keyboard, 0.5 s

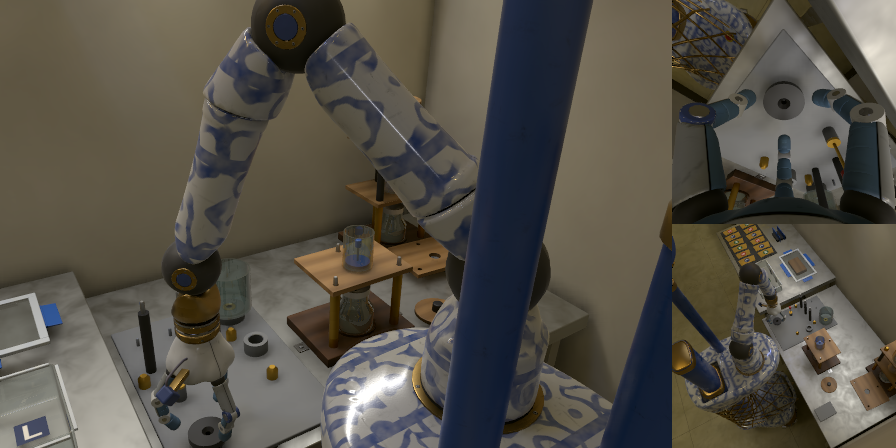R -171 618 631, 0 100 0, -72 0 70, 72, tips 0 -44 147, 38 22 146, -37 22 146. Base. Camera 676, 1 43 90, 100 -3 0

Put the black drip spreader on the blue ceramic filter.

> f21 x5 thumb 0 3 0 index -3 -1 0 middle 3 -2 0
